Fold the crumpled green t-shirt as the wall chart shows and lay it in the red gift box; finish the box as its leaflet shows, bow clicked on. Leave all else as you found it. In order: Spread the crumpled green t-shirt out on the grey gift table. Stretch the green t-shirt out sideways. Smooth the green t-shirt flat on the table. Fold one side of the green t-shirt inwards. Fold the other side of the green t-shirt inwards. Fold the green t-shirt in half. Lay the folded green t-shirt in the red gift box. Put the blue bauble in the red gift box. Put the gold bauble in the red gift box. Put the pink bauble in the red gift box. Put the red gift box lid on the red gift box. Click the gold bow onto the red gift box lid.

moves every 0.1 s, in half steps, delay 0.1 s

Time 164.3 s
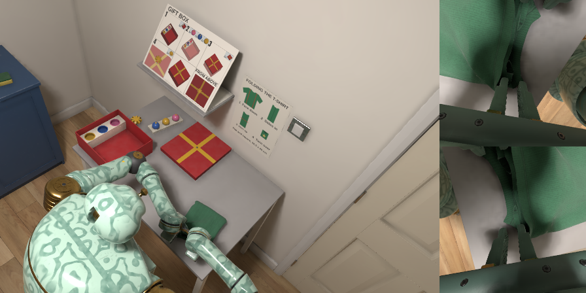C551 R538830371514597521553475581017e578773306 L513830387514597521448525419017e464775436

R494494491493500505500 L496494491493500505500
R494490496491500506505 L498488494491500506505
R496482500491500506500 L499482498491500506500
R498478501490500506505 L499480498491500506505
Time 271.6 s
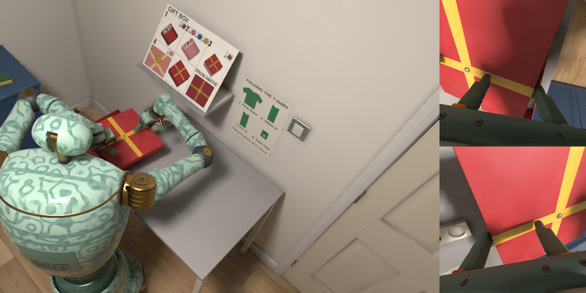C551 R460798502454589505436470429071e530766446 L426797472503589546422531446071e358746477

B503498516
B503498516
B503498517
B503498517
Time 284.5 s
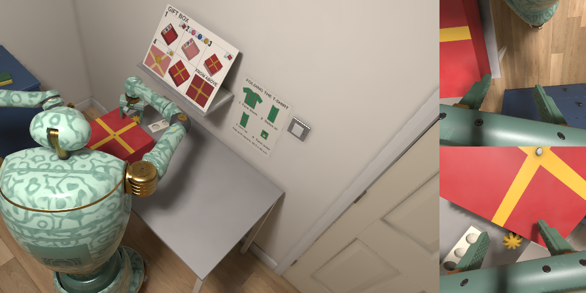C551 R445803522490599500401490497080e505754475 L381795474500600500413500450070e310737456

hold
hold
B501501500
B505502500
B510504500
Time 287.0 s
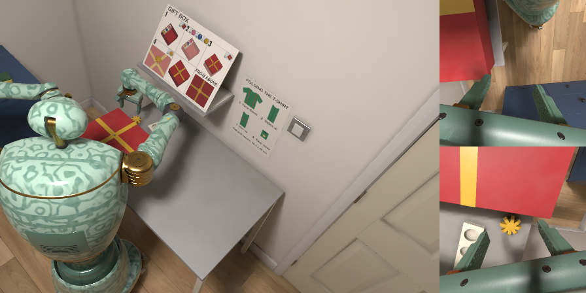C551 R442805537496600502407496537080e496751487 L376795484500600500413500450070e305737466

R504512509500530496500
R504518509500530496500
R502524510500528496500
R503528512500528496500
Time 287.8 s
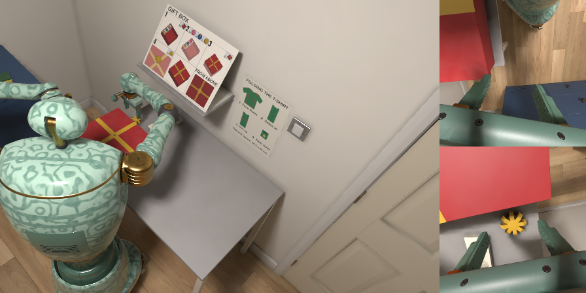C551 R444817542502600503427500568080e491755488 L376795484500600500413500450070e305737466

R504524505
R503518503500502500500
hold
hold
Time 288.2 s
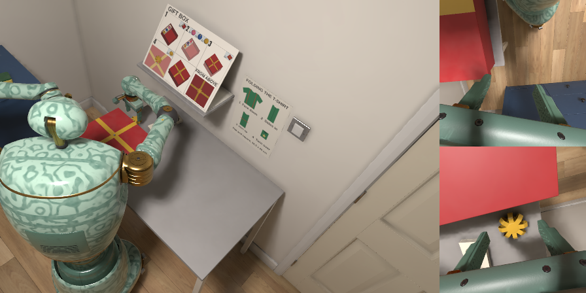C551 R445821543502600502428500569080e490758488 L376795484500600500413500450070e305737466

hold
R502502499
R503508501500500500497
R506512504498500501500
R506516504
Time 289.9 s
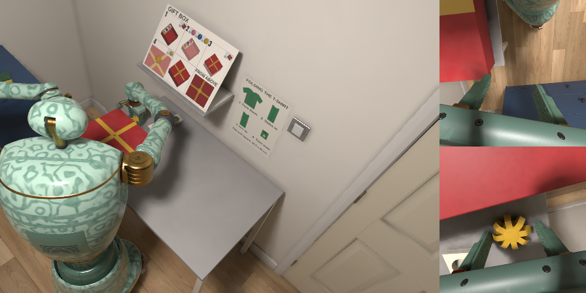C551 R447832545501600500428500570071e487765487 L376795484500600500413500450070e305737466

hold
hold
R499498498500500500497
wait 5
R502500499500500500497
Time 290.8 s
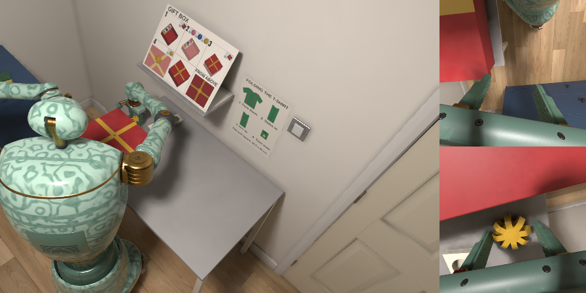C551 R447832545501600500428500570068e487764487 L376795484500600500413500450070e305737466

hold
R500498500500500500497
hold
R499498498500500500497
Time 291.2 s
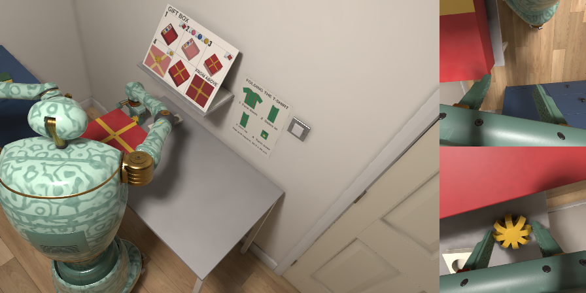C551 R447832545501600500428500570062e487765487 L376795484500600500413500450070e305737466

hold
R500500500500500500497
hold
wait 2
R499490496501498502500
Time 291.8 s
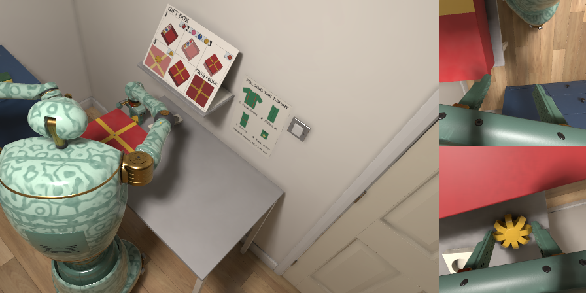C551 R447832545501600500428500570061e487765488 L376795484500600500413500450070e305737466

R497480493
R495470487e512476502
R491462484
R490456480
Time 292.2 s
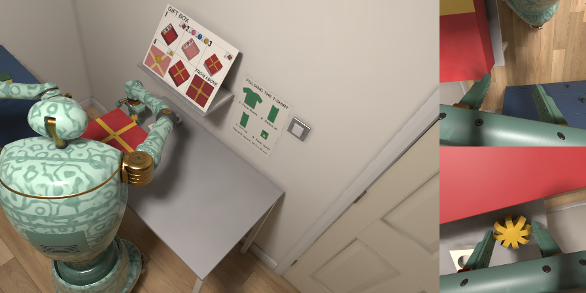C551 R446826543500600501428499569061e490760487 L376795484500600500413500450070e305737466

R492454480
R496450484
R499446487498500501500
R503446490
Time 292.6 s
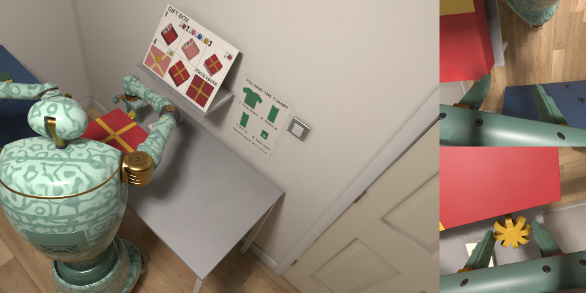C551 R445815539500600501428499569061e493754487 L376795484500600500413500450070e305737466

R502448488
R498452484
R495456476
R493462466
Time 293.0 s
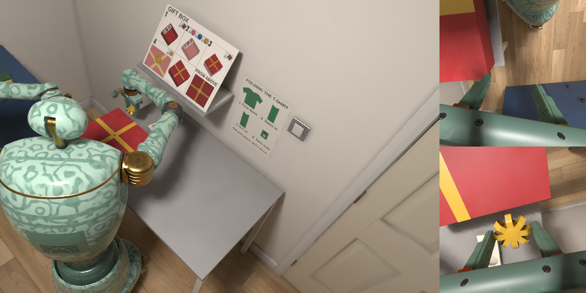C551 R444805536499600500428499569061e496748487 L376795484500600500413500450070e305737466

R489468457
R488478453
R488488453
R487494451
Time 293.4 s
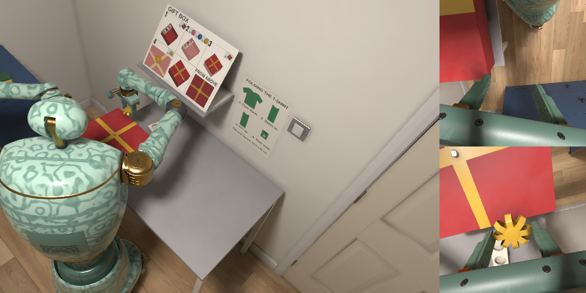C551 R441800526499600501428499569061e500744485 L376795484500600500413500450070e305737466

R486496450
R484496448500498500500
R484496448
R484496448497498499500
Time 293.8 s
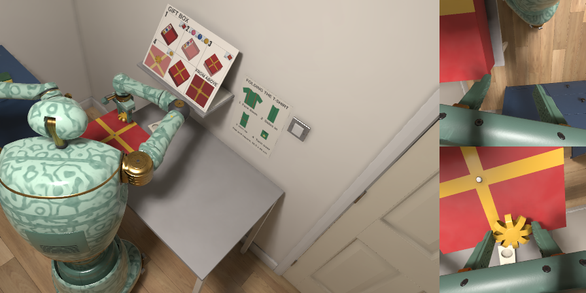C551 R438799515499600501427499569061e502742484 L376795484500600500413500450070e305737466

R484498448
R484502450
R485506452500498500500
R486510454
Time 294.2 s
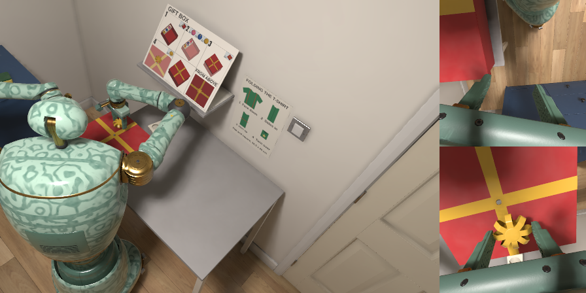C551 R434800504500600500426500568061e502741484 L376795484500600500413500450070e305737466

R487512458
R489512468
R493508477
R497504488
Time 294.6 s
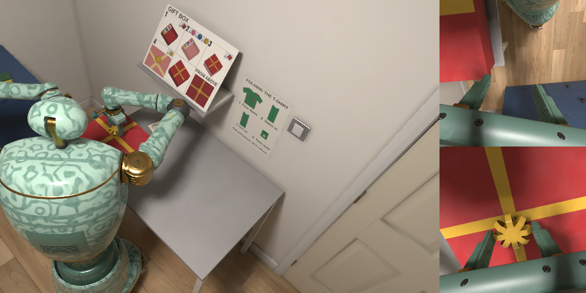C551 R432802497500600500426500568061e502742484 L376795484500600500413500450070e305737466

R499500496
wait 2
R499500498
R499502498
R497504499500498500500
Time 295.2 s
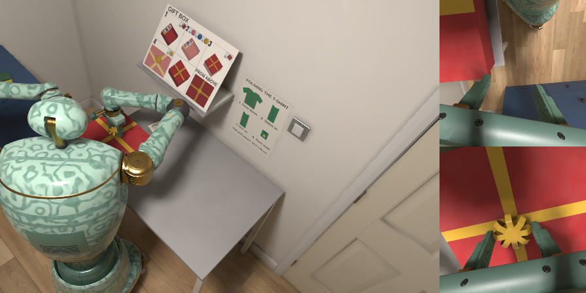C551 R432803496500600500426500568061e501742484 L376795484500600500413500450070e305737466

R497506497
R497506497
R497506497500498500500
R497504499
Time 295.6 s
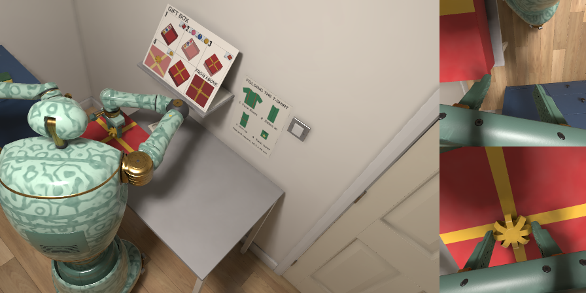C551 R431804496500600500425500566061e501743485 L376795484500600500413500450070e305737466

R497502499
R499502498
hold
hold
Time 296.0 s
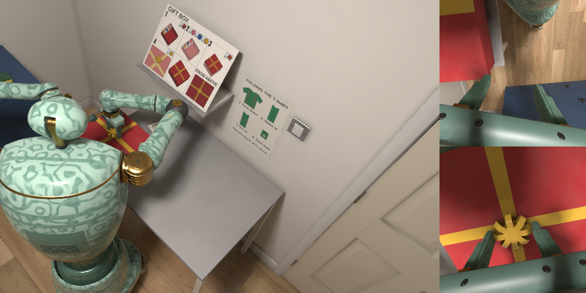C551 R431805496500600500425500566061e500743485 L376795484500600500413500450070e305737466

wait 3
R500502500
hold
R499502498
R499502498
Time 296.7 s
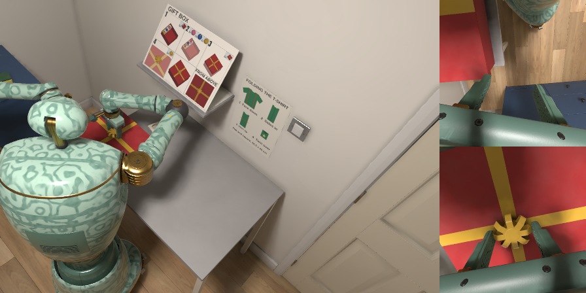C551 R431805496500600500425500566061e500744485 L376795484500600500413500450070e305737466

R501504497
hold
R500502500
R500502500
R500504500
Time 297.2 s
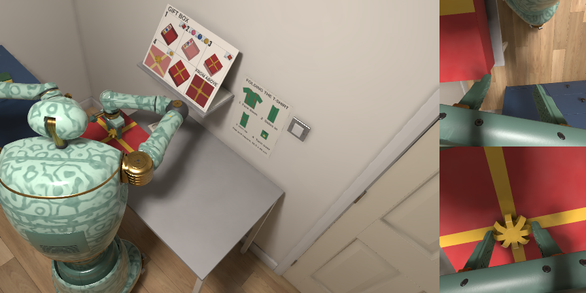C551 R431806496500600500425500566061e500744485 L376795484500600500413500450070e305737466

R499506498
hold
R499508498
hold
R500508500
R500510500
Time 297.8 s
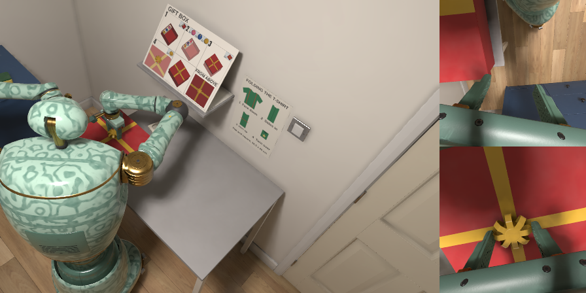C551 R431806496500600500425500566061e500745485 L376795484500600500413500450070e305737466

R500512500
hold
hold
hold
R500504500
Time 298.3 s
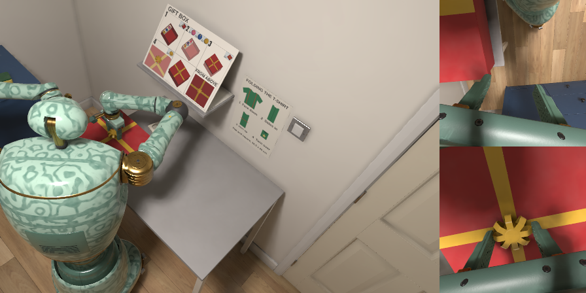C551 R431807496500600500425500566061e500745485 L376795484500600500413500450070e305737466

R500502500
R502498499
R502496499
R499492498
R499490498
hold
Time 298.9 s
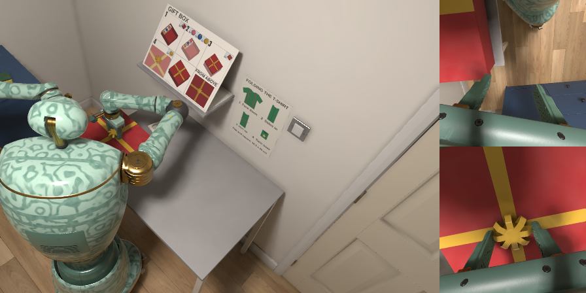C551 R431806496500600500425500566061e501744485 L376795484500600500413500450070e305737466

hold
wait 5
R499500498
R499502498
R500504500
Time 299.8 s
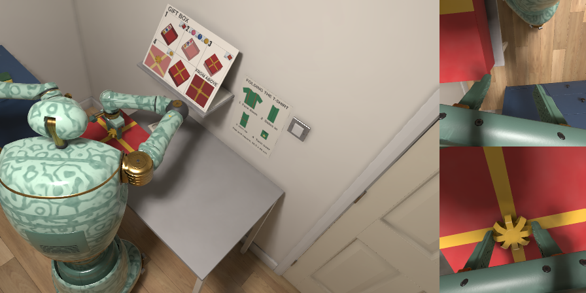C551 R431806496500600500425500566061e500744485 L376795484500600500413500450070e305737466

R502504499
R501504497
R499504498
hold
hold
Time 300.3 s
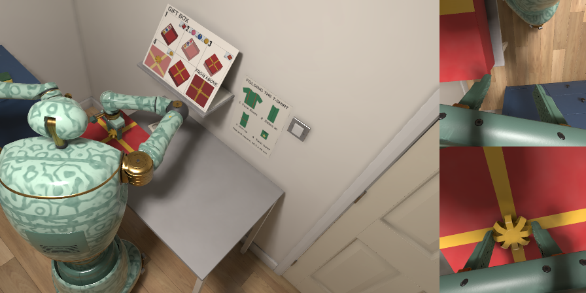C551 R431807496500600500425500566061e501745485 L376795484500600500413500450070e305737466

R500500500
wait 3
R499500498500500500519
hold
hold
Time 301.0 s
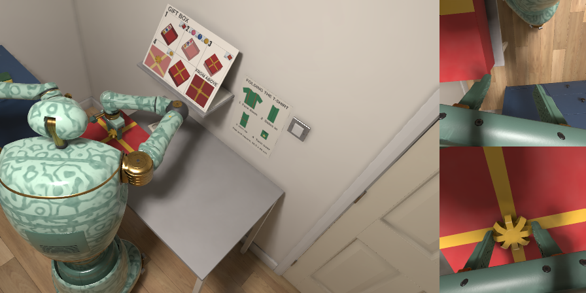C551 R431807496500600500425500566080e500745485 L376795484500600500413500450070e305737466

hold
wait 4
R500492500
R501484497500500500503
R501474497
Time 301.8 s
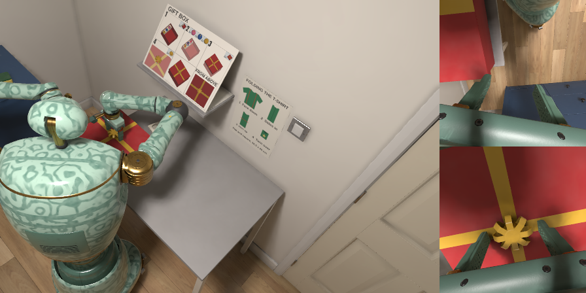C551 R431806496500600500425500566081e501744485 L376795484500600500413500450070e305737466

R500466500
R500460500
R500458496
R501456491
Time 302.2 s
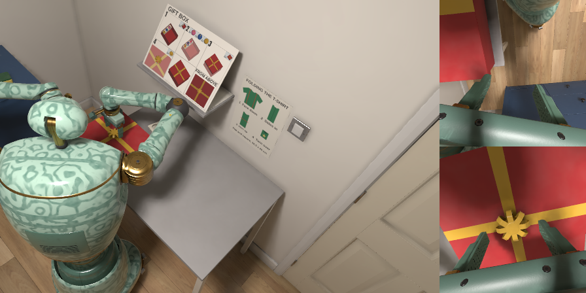C551 R431798496500600500425500566083e501738484 L376795484500600500413500450070e305737466

R502458488
R501462487
R500464485
R501472487
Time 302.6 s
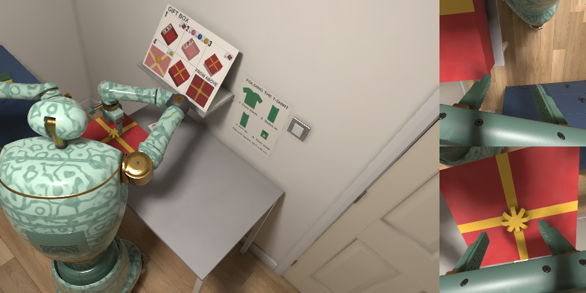C551 R431790493500600500425500566083e501732483 L376795484500600500413500450070e305737466

R503480490
R501490493
hold
hold
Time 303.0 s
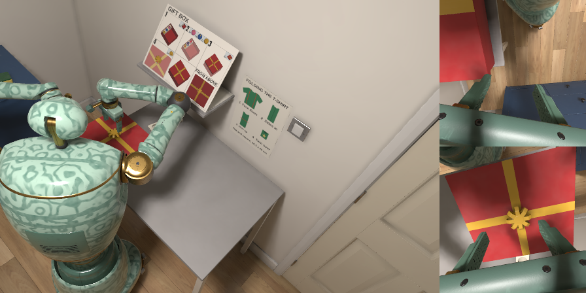C551 R431786492500600500425500566083e502730482 L376795484500600500413500450070e305737466

hold
B497499500
B488496500
R501498497 B475492500
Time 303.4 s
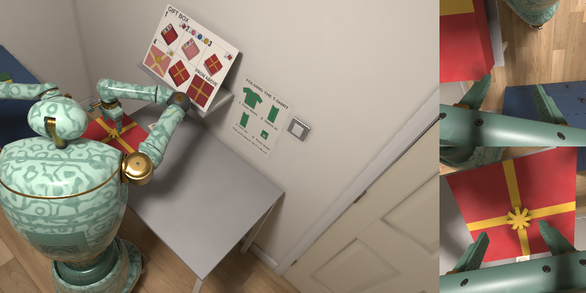C551 R432787490500600499425500566083e502730480 L376796483500600500413500450070e306737464

B463488500
B453485500
B447484500
B444483500
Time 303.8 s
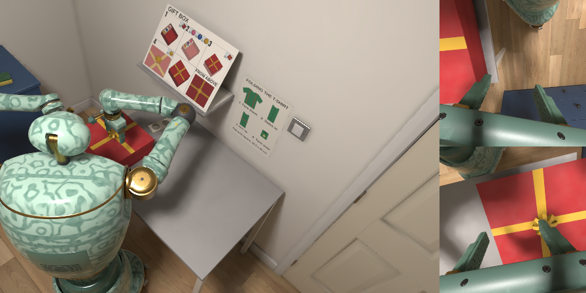C551 R439786470500600500425500566083e510730461 L384795463500600500413500450070e313737445

B444482500
B446483501
B452485500
B461488500
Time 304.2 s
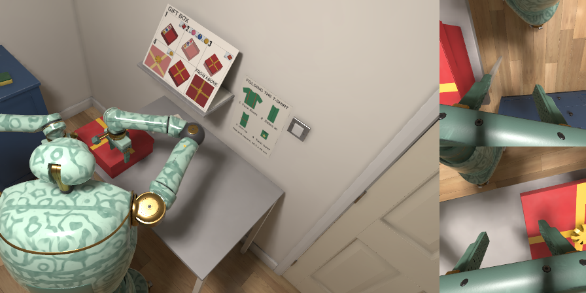C551 R448786447500600500425500566083e519730437 L393795439500600500413500450070e322737422

B473491500
B485495500
hold
hold
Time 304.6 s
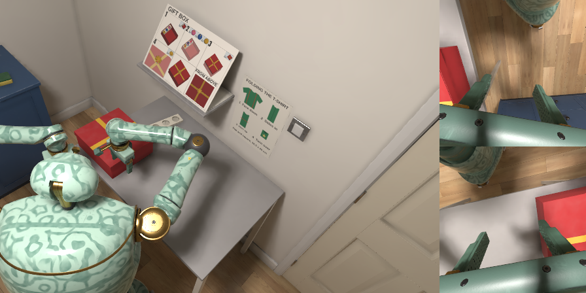C551 R451786439500600500425500566083e522730430 L396795432500600500413500450070e325737414

hold
hold
hold
hold
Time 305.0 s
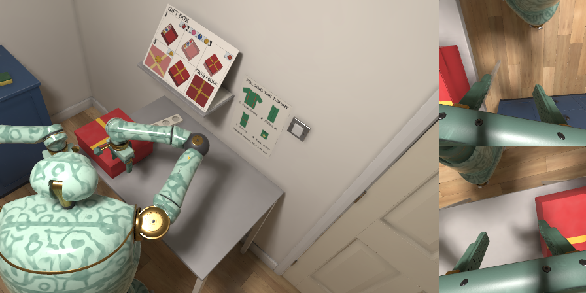C551 R451786439500600500425500566083e522730430 L396795432500600500413500450070e325737414

hold
hold
hold
hold
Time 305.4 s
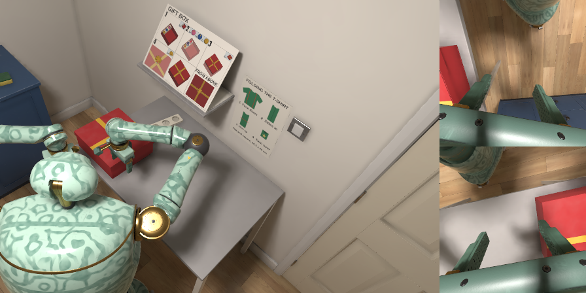C551 R451786440500600500425500566083e522730430 L396795432500600500413500450070e325737414

hold
hold
hold
hold
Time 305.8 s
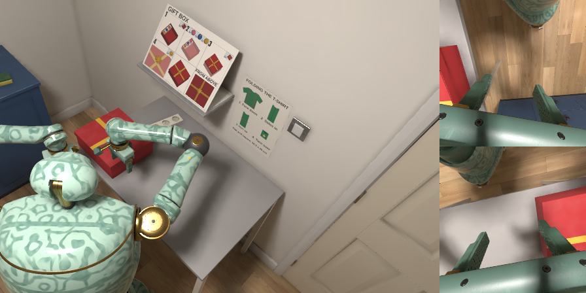C551 R451786440500600500425500566083e522730430 L396795432500600500413500450070e325737414

done
